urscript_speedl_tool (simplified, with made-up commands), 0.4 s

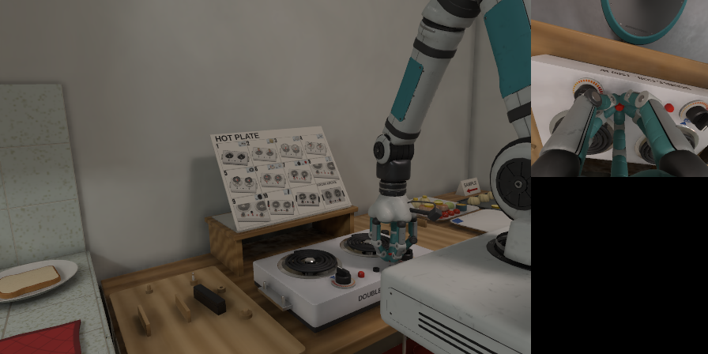R 282 346 801, -1 100 1, -98 -1 20, 10, tips 0 -13 146, 12 -4 146, 8 10 146, -8 11 146, -12 -4 146. Base. Camera 446, -1 18 98, 100 5 0

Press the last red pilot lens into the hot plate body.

speedl(in_tool([-0.002, -0.002, 0.019, 0.04, 0.00, 0.00]), a=5)
rq_move(255)
set_thumb([0.000, 0.000, 0.000])
set_index([0.000, 0.000, 0.000])
set_middle([0.000, 0.000, 0.000])
set_ring([0.000, 0.000, 0.000])
set_little([0.000, 0.000, 0.000])
set_base([0.000, 0.000, 0.000])
